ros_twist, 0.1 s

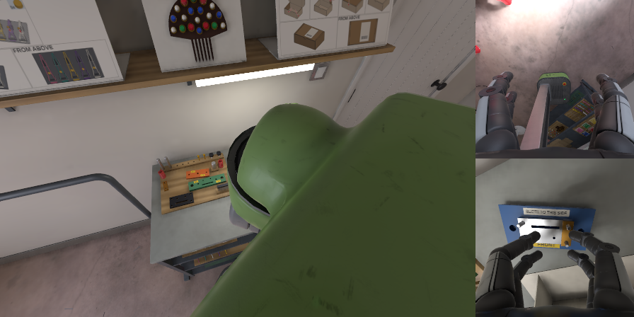R 193 -757 915, 3 4 -100, -87 -48 -5, 44, tips 18 -30 147, 18 30 146, -18 30 147, -18 -30 146. L 43 568 1061, 0 0 -100, 100 -9 0, 126, tips 18 74 147, 18 -74 147, -18 -74 147, -18 74 147. Base. Head -60 52. Camera 62 -70 1662, 31 -54 -78, -87 -50 0

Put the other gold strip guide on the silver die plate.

right_twist: {linear: {x: 0.012, y: 0.004, z: 0.002}, angular: {x: 0.00, y: 0.00, z: 0.00}}
right_gripper: {position: 0.044}
right_thumb: {thumb_x: 0.000, thumb_y: 0.000, thumb_z: 0.000}
right_index: {index_x: 0.000, index_y: 0.000, index_z: 0.000}
right_middle: {middle_x: 0.000, middle_y: 0.000, middle_z: 0.000}
right_ring: {ring_x: 0.000, ring_y: 0.000, ring_z: 0.000}
left_twist: {linear: {x: 0.017, y: 0.007, z: -0.005}, angular: {x: 0.00, y: 0.00, z: 0.00}}
left_gripper: {position: 0.126}
left_thumb: {thumb_x: 0.000, thumb_y: 0.000, thumb_z: 0.000}
left_index: {index_x: 0.000, index_y: 0.000, index_z: 0.000}
left_middle: {middle_x: 0.000, middle_y: 0.000, middle_z: 0.000}
left_ring: {ring_x: 0.000, ring_y: 0.000, ring_z: 0.000}
cmd_vel: {linear: {x: 0.059, y: 0.027}, angular: {z: 0.14}}
head: {pan: 0.00, tilt: 0.00}
